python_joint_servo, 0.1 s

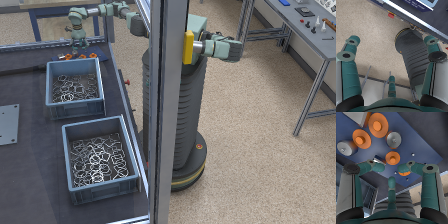R joints 105 140 -99 102 -138 114 -42, -7 -667 88, 0 0 -100, -84 54 0, 31, tips 0 -26 133, 19 11 133, -19 11 133. L joints 120 25 -94 89 -105 123 -68, 481 108 377, 0 0 -100, 0 -100 0, 142, tips 0 82 147, 71 -41 147, -71 -41 147. Torso joints 383. Base. Camera 1617 515 1363, -69 -23 -68, -36 93 5
right.servo_j([1.828, 2.448, -1.725, 1.785, -2.414, 1.985, -0.733])
right.gripper.move(0.031)
right.move_thumb(0.000, -0.026, 0.133)
right.move_index(0.019, 0.011, 0.133)
right.move_middle(-0.019, 0.011, 0.133)
left.servo_j([2.095, 0.439, -1.645, 1.548, -1.841, 2.145, -1.183])
left.gripper.move(0.142)
left.move_thumb(0.000, 0.082, 0.147)
left.move_index(0.071, -0.041, 0.147)
left.move_middle(-0.071, -0.041, 0.147)
torso.move(0.383)
base.move(0.000, 0.000, 0.000)

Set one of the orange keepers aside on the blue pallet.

right.servo_j([1.815, 2.451, -1.730, 1.789, -2.399, 1.967, -0.704])
right.gripper.move(0.026)
right.move_thumb(0.000, -0.021, 0.132)
right.move_index(0.016, 0.009, 0.131)
right.move_middle(-0.016, 0.009, 0.131)
left.servo_j([2.097, 0.437, -1.647, 1.545, -1.840, 2.147, -1.186])
torso.move(0.382)
